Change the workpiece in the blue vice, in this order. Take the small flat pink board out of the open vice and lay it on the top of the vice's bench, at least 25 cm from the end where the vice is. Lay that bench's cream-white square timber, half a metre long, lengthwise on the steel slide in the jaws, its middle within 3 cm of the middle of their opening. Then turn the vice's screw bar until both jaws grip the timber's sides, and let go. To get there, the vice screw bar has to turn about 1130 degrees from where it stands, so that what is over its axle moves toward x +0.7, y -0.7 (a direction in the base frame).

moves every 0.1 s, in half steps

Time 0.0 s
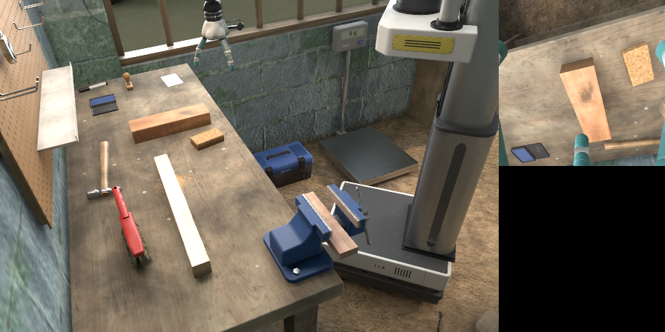C538 R464641593500600501459501409142t500418647i571541647m429541647e488580593

hold
R500500490500498502500t500504500i497498500m503498500
R502500474499496506500t500507500i494497500m506497500
R507500444495492511500t500510500i491495500m509495500
R512498412492488517500t500510500i491495500m509495500
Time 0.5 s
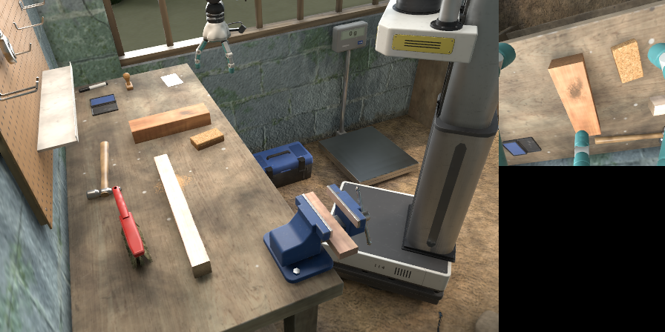C538 R464641585495600498463496407130t500427647i563537647m437537647e491580589

R515496391490484518500t500509500i491495500m509495500
R519494385490482518500t500507500i491495500m509495500
R520492386490482516500t500505500i491495500m509495500
R526492387490484516500t500505500i491495500m509495500
R532492388489484512500t500506500i491495500m509495500
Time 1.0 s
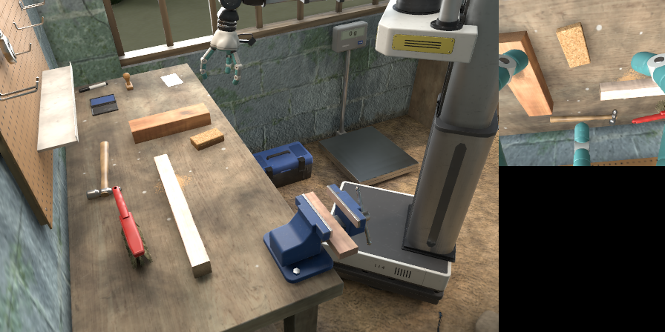C538 R470640555481597488479484404103t500437647i550529647m450529647e504580570

R538494392490482508500t500507500i491495500m509495500
R543494393490482506500t500508500i497498500m503498500
R551494397493482503500t500508500i496498500m504498500
R559496399494482501500t500508500
R562498402495482497500i487492498m513492498
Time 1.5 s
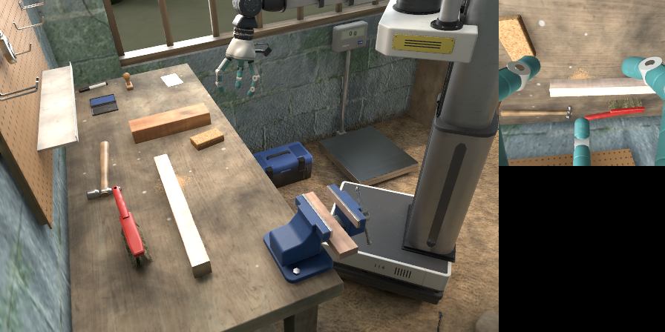C538 R481639530480596479494478403086t500448647i544526647m456526647e516580551

R565500404495480495500t500497500i499499500m501499500
R567500407495480495500t500498500i501500500m499500500
R570500410496480493500t500501499i503502500m497502500
R574500412498480491500i503502500m497502500
R576500413498478491500t500503500m499501500
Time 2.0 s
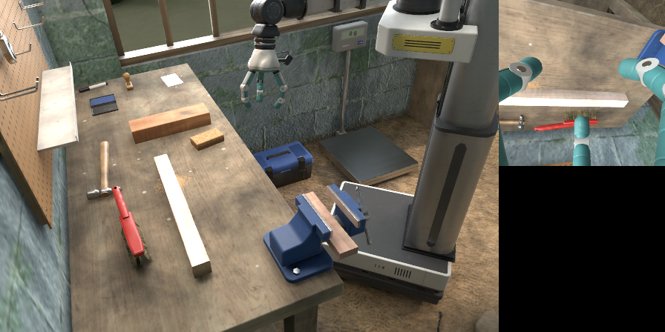C538 R500639505489596474510475404081t500450646i541524647m459524647e527580534

R578500413498478491500
R579500416500478490500
R579500418500478490500
R581500418500478490500
R583500419500478490500
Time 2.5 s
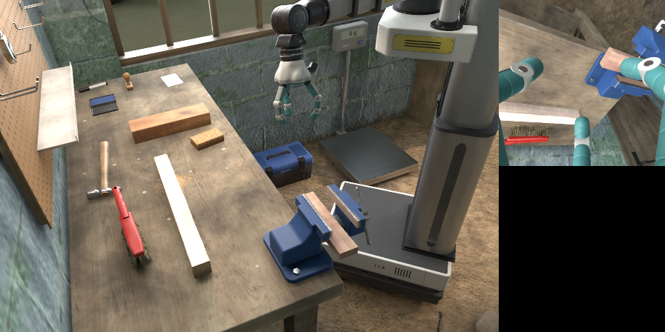C538 R523639481504596473528473408082t500451647i542525647m458525647e538580516

R569498432500482492500
R546498453499488494500
R524498477501494496500
hold
hold
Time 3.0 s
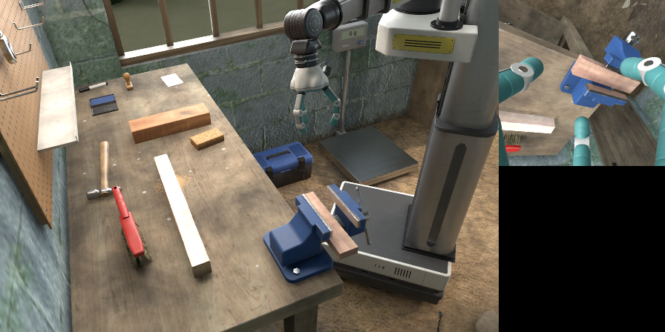C538 R532639473509596475534473410082t500451647i543525647m458525647e543580506

hold
R496500491
R491500477498498500500
R481500457496498499500
R473498440
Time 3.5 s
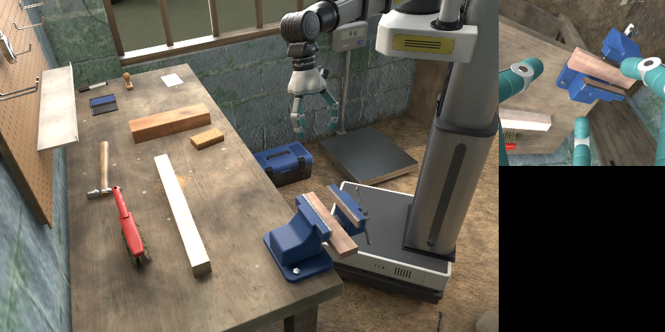C538 R530639468510596473535472411082t500451647i543525647m458525647e541580502

R469498431497500497500
R470498434
R477498449496500499500
R487498468
R495498486
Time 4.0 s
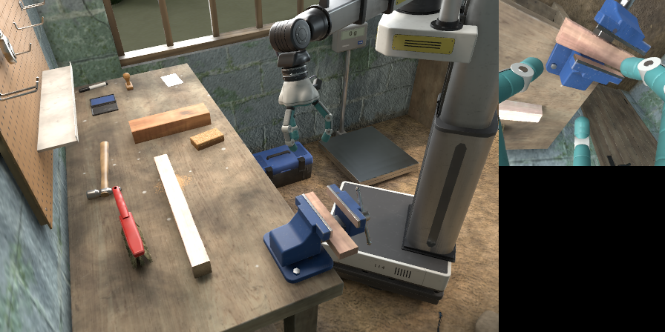C538 R524638453511595471535469411082t500451647i543525647m458525647e533580489

hold
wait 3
R500500500
R500506500e498506500
R500516500e498516500
R500530500e500530500
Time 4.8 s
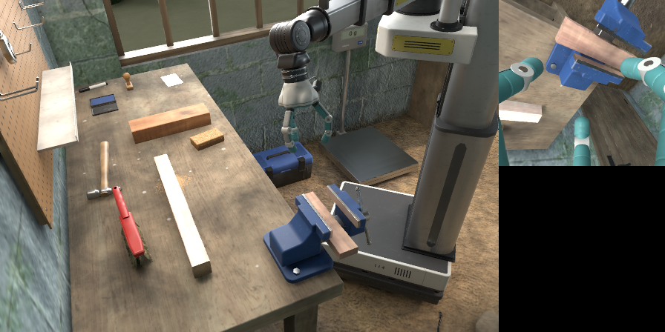C538 R524639453511595471535469411082t500451647i543525647m458525647e533581489

R500540500e500540498
R500550500e501544496
R500560500e502546492
R500560500e501546494
R500556500e500546498
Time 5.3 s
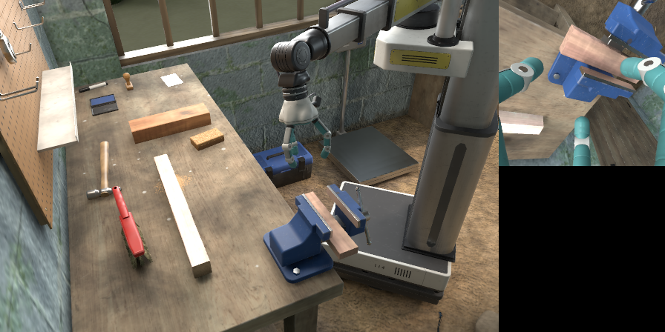C538 R524652453510596473535471411082t500451647i543525647m458525647e533593488

R500556502e500546500
R500556502e500546500
R500558500e500546498
R500556500e500546498
R500558500e500546498
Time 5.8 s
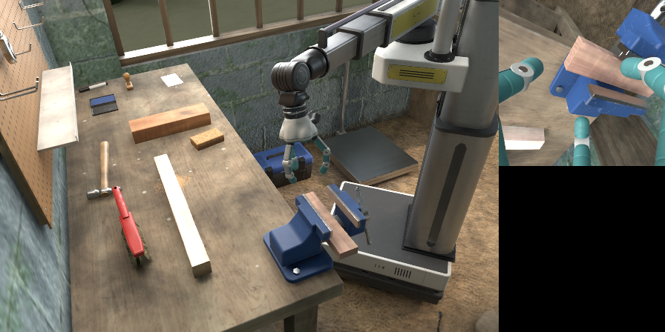C538 R524664453511596472535470411082t500451647i543525647m458525647e533605488

R500558500e500546498
R500556500e500546498
R502556500e500546500
R500556502e500546500
R500554500e498546500
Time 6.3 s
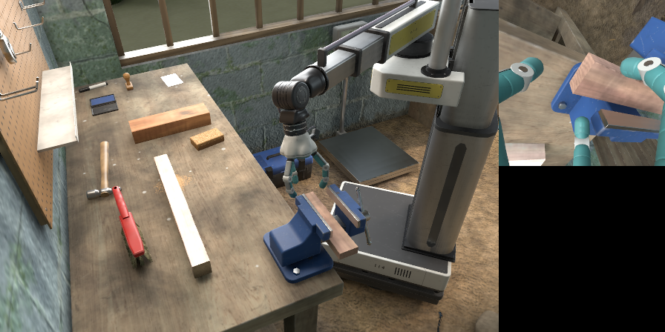C538 R524677453511596472535470411082t500451647i543525647m458525647e533618488

R500546500e497546503
R500534500e497536503
hold
R500502500
hold
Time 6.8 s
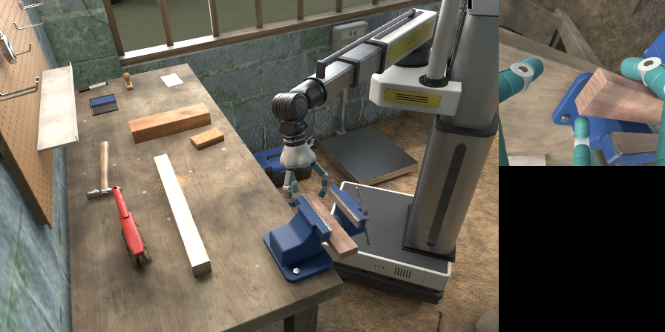C538 R523684453511595471535469411082t500451647i543525647m458525647e533625489

hold
R503498497498500500500
R504498493
R504496491497498497500
R504496491497498497500
R503498495
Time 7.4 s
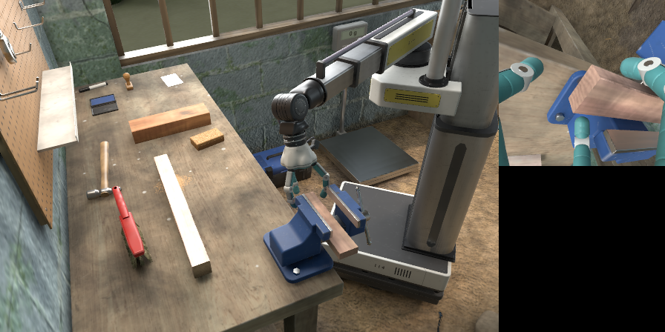C538 R524683451513594469535466412082t500451647i543525647m458525647e533625488

hold
Rt500502500i499499500m501499500
Rt500505500i496497500m504497500
Rt500508500i493496500m507495500
Rt500511500i490494500m510494500
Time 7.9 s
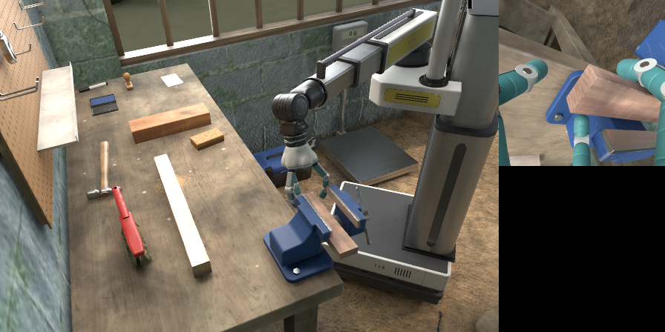C538 R525683451513594469535466413071t500456647i538522647m462521647e533625488

Rt500511500i489494500m511494500
Rt500512500i489494500m511494500
Rt500511500i490494500m510495500
Rt500507498i490495497m510495497
Rt500515493i475487489m525487489
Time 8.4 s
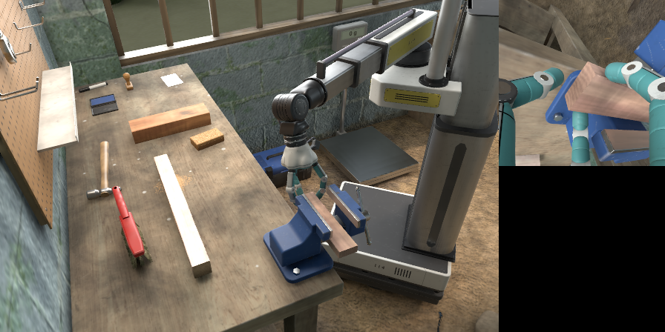C538 R525683451513594469535466413048t500472646i531515647m470515647e533625488

Rt500524486i462480476m538480476
Rt500524487i460480474m540481474
Rt500514492m540485475
Rt500510495i462487478m538487478
Ri461487478m539487477
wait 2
R502494509492502498500i461488478
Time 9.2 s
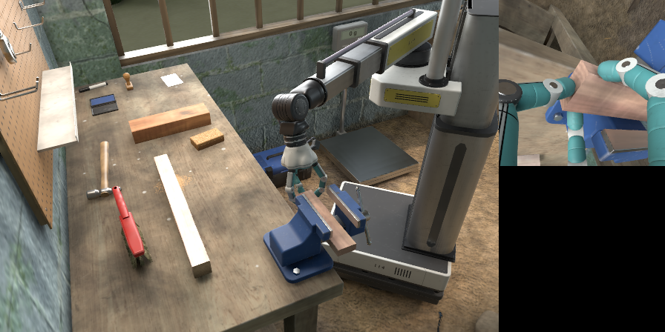C538 R525683451513594468535466413035t500485640i530508645m471508645e533625488

R506488520485502494500
R501478539476502490500
R490470553470500489500
R478462567466500488500i460487476m540487476
R471458573466500488500t500510495
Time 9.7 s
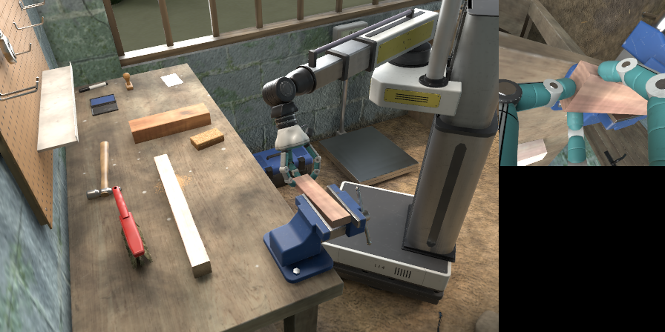C538 R523677461520584449530446422035t500485639i530508645m471508645e530625508

R456460574470500489500
R441466568478500491500
R425482558487500495500
R418496553498500500500
R418514551509500504500
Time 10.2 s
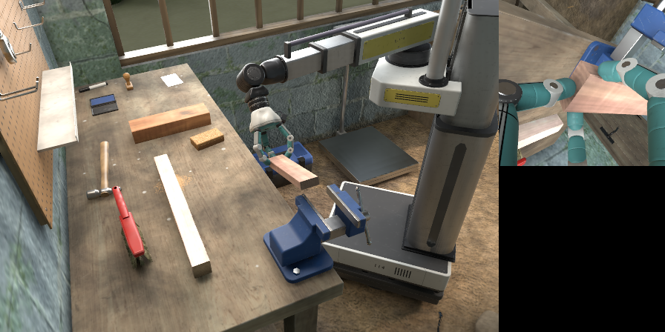C538 R505671479524574437527433431035t500485639i530508645m471508645e513625528

R424528552521500507500
R433536556528500511500
R439538558532500514500
R444536557532500514500i459488476m541488476
R447532553532500512500
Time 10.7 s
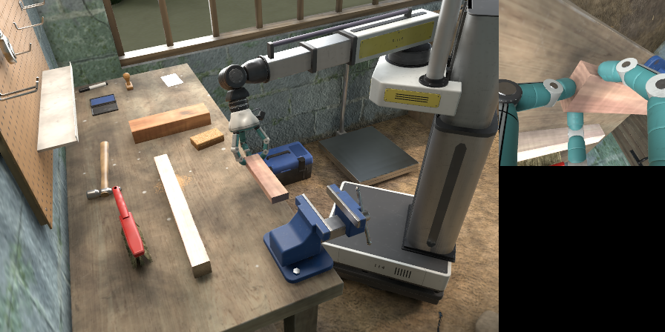C538 R488680494516590459533456417035t500485639i530508645m471508645e501625530

R451526550530500511500
R459520544526500510500
R472512532519500508500
R483506521511500505500
R491502510506500501500
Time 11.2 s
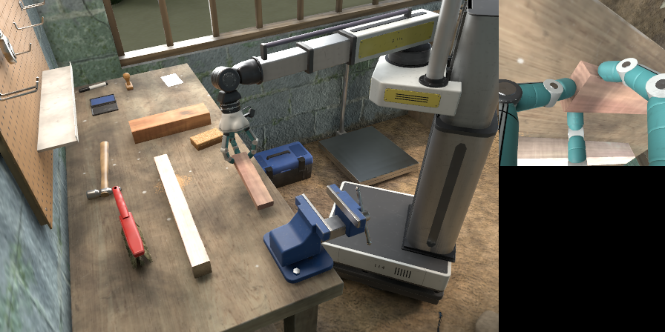C538 R480684503510596475535474410035t500485639i530509645m471508645e495625529

Rt500509496i459488475m541488475
hold
hold
R502504500
R502516500e502518500
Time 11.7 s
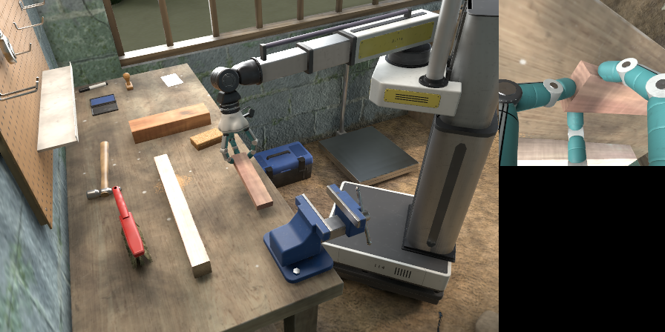C538 R479685503510597476535474410035t500485639i530509645m471508645e495625529

R500534500m542489475e502532500
R500548500e500544498
R500552500t500508497e500548498
R500546500e502546500
R500534500i459489476m541489475e500536502
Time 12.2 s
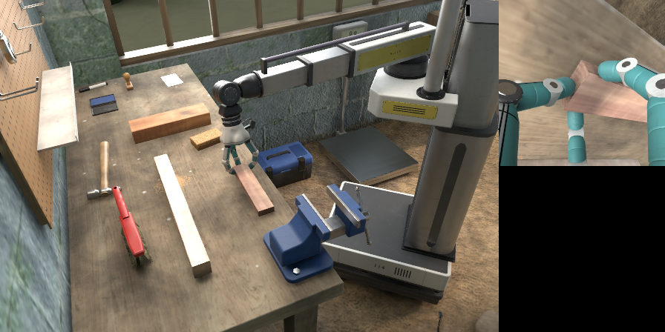C538 R479697503510597476535474410035t500484640i530508645m471508645e495636529

R500516500i460490478m540490477
Rt500508496i461491479m539490478
Rt500507496m539491478
Rm538491479
Rt500506497
Rt500504498i471492487m529492487
Rt500501500i491498498m509498498
Rt500499500i500500501m500501500
Ri500501500m500501500
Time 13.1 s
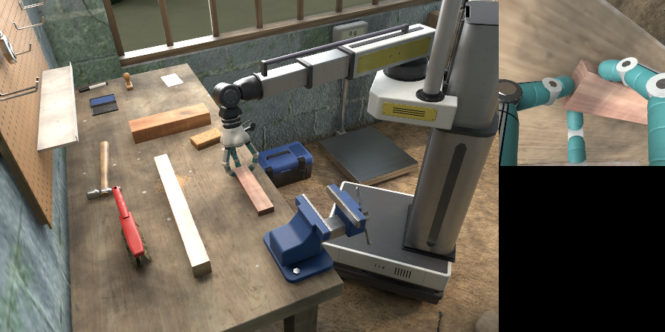C538 R479697503510596476535474410039t500483641i532509646m469509645e495638529

Ri500501500m500501500
Rt500499500i500501499
Rt500497500i502502499m498502499
Rt500487503i505507500m495507500
Rt500482505i508510501m492510501
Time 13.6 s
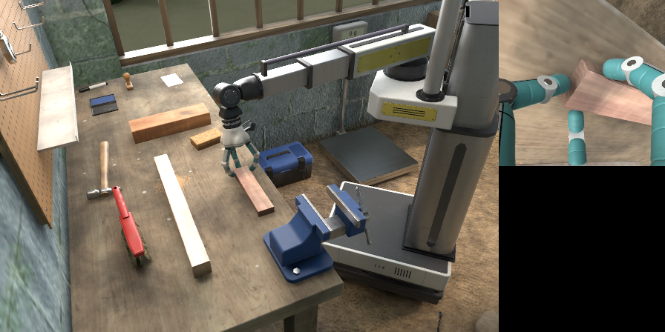C538 R479697503510597476535474410049t500476642i535513645m466513645e495638529

Rt500483504i504510501m495509501
Rt500488503i501506501m499506501
Rt500492502i498502501
Rt500490502i499501500
R500498502494500499500t500485502i502502500m497502500
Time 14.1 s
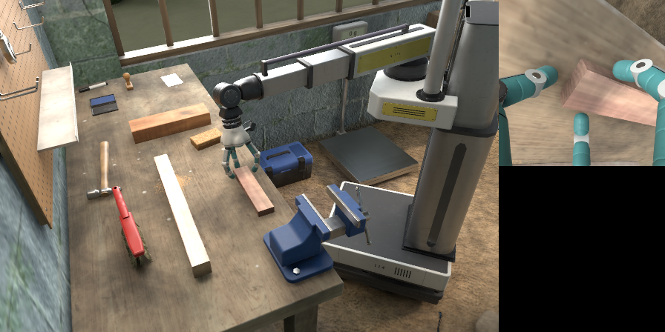C538 R480697503510597476535474410063t500465645i537521646m463521646e495638528

R500494502489500495500t500480502i505504500m495503500
R499486504478500491500t500478501m495503500
R499476506468500486500t500478501i503502500
R499466506462500485500t500481501
R499460504462502485500t500486500
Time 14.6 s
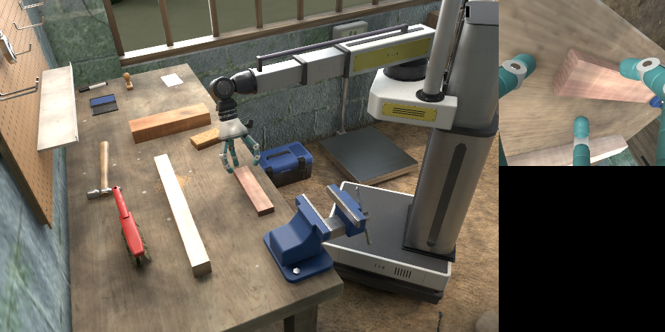C538 R480693503517589457532454418085t500444646i541524647m459523646e491638539

R497454503462502485500t500498500
R497450503462500485500t500509500
R498446501462500487500t500512500
R498442501464502486500t500510500
R494440501468506480500
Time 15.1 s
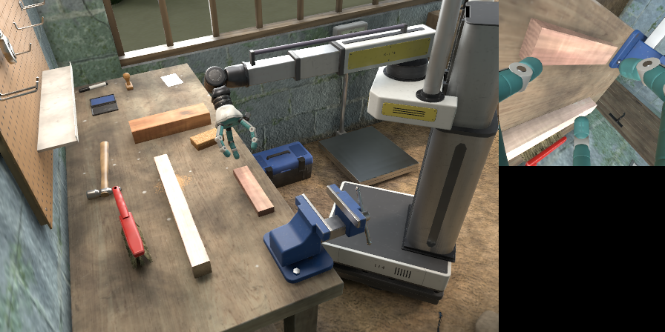C538 R480678502528564429522423439081t500451646i542524646m458523646e486638552

R484442498474514469500
R467456492491528451500
R452472487507540434500
R446484483519546426500
R447490481524546425500
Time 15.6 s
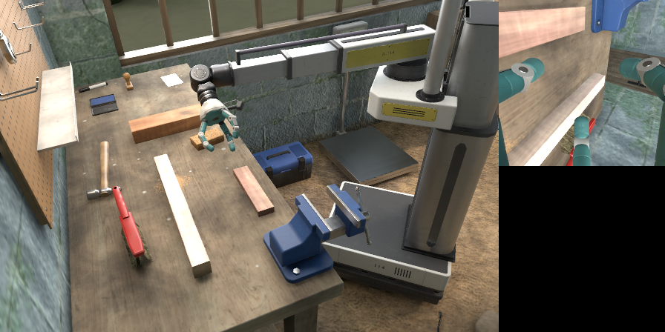C538 R469669499532550419463428441080t500452646i542524646m458523646e475638556

R447494481526544426500
R445498481527544426500
R447498481527544426500
R446500483527544426500
R446500483529544427500
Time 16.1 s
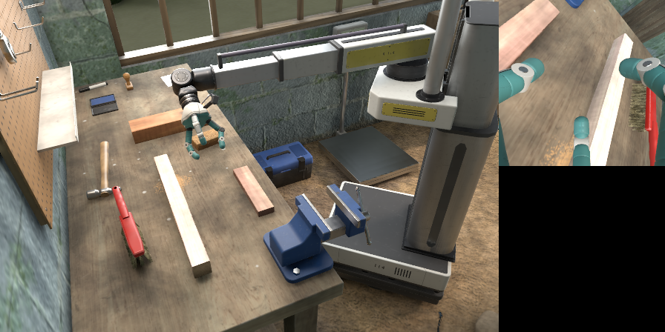C538 R457668495532549419414479453080t500452646i542524646m458523646e460638551

R447502481529546427500
R447502481529546427500
R447502481529546427500
R444502483529544427500
R447502481529544427500
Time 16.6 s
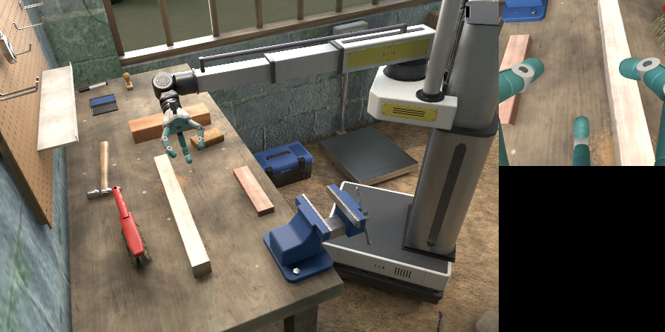C538 R441669489532550420415553499080t500452646i542524646m458523646e446638546

R447502481529546427500
R447502481529546429500
R444502483529546429500
R448502484528544433500
R462502487520534449500
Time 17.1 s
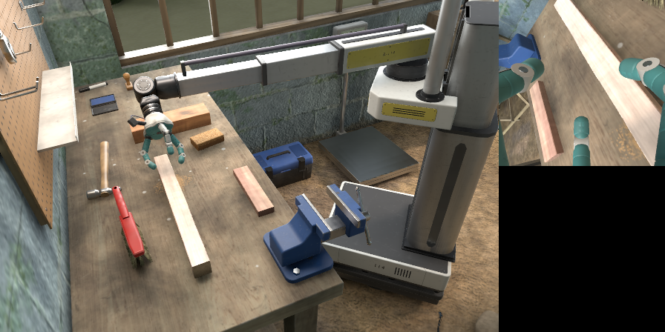C538 R427670485532551420470585543080t500452646i542524646m458523646e432638541

R478500491514522468500
R491500496506510485500
hold
hold
hold
R500510500e502510500
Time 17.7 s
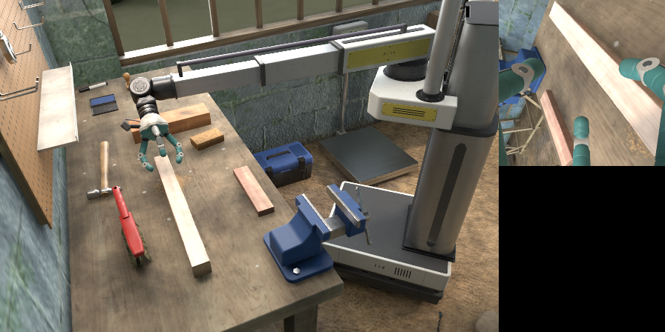C538 R425670484531552420481586548080t500452646i542524646m458523646e429638540

R500524500e500526500
R500542500e500538500
R500554502e502544499
R500560500e503546497
R500558500e503546497
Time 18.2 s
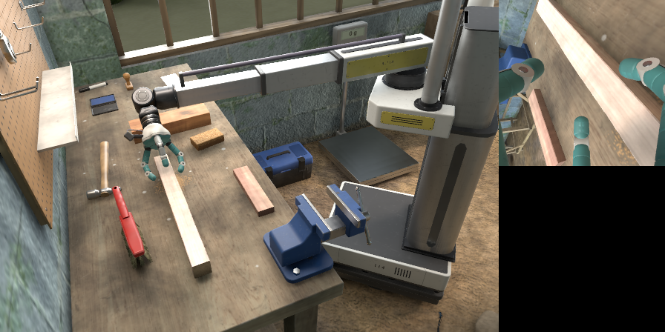C538 R425680484531553421481585549080t500452646i542524646m458523646e429648540

R502552500e502546499
R502550500e500546500
R500548500e500546500
R500540500e497546503
R500524502e499530504
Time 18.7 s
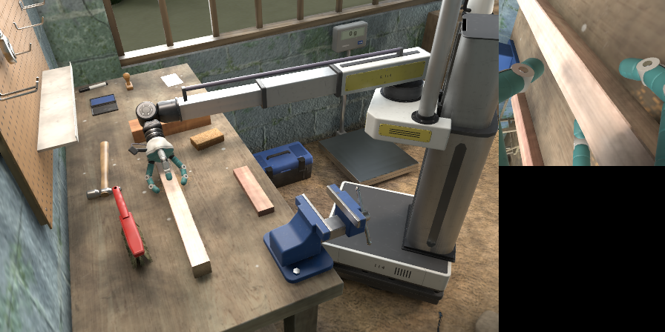C538 R425692484531552420481585548080t500452646i542524646m458523646e429660540

hold
R500496500
hold
hold
hold
R502500500
